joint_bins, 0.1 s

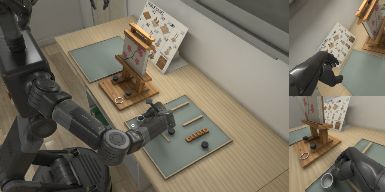R joints 61 67 -80 86 137 -49 -27, 437 -268 903, -34 58 -74, 87 50 0, 11, tips 15 28 124, 15 65 125, 6 43 74, -10 41 66, -22 39 60. L joints 116 66 -91 90 103 -74 -4, 497 343 1190, 0 0 -100, -87 50 0, 37, tips 15 -21 124, 21 -73 125, 4 -73 125, -12 -73 122, -27 -75 109. Torso joints 329. Base. Camera -40 -1010 1887, 37 61 -70, 85 -53 0

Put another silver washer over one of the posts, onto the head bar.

127 127 128 127 128 128 126 30 128 128 128 128 128 128 128 128 128 128 128 128 128 128 128 128 128 128 128 128 128 128 98 128 128 128 128 128 128 128 128 128 128 128 128 128 128 128 128 128 128 128
